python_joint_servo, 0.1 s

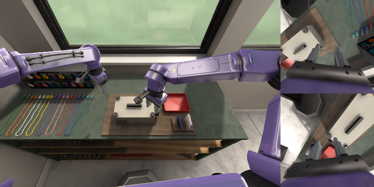R joints 122 34 58 115 86 81 -83, 427 -101 227, 0 0 -100, 76 65 -1, 42. L joints 120 25 49 84 -34 -82 17, 565 156 239, 0 1 -100, 76 65 0, 48. Torso joints 817. Base. Head -6 52. Camera 125 -8 727, 62 -6 -78, -10 -100 0
right.servo_j([2.122, 0.588, 1.005, 2.011, 1.508, 1.406, -1.452])
right.gripper.move(0.042)
left.servo_j([2.100, 0.445, 0.848, 1.466, -0.602, -1.434, 0.290])
left.gripper.move(0.048)
torso.move(0.817)
base.move(0.000, 0.000, 0.000)
head.move(-0.100, 0.900)

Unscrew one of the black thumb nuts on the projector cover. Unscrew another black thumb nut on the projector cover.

right.servo_j([2.042, 0.582, 0.959, 1.976, 1.446, 1.329, -1.232])
left.servo_j([1.957, 0.328, 0.912, 1.344, -0.657, -1.399, 0.117])
left.gripper.move(0.042)
